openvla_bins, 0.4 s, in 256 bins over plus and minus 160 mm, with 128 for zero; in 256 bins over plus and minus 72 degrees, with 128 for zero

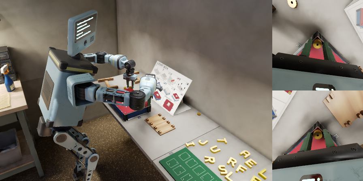R 98 94 1586, -1 86 51, 1 51 -86, 35. L -50 -32 1793, 0 86 51, 90 22 -37, 34. Base. Camera 1842, 1 -86 -51

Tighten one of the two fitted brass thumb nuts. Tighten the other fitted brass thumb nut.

128 128 128 128 90 105 41 128 128 128 128 90 106 44 128 128 128
